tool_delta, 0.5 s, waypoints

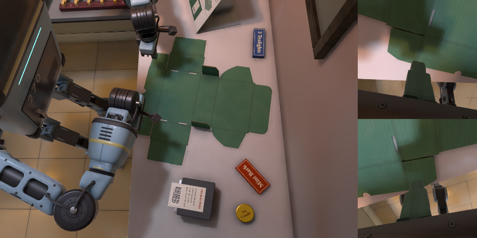R -216 924 296, 1 100 4, -16 4 -99, 0. L -175 922 553, -1 100 -5, -15 -5 -99, 0. Base. Camera 1005, -8 95 30, 100 9 0

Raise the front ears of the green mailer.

R500530495494500500501 L500469494506499500500
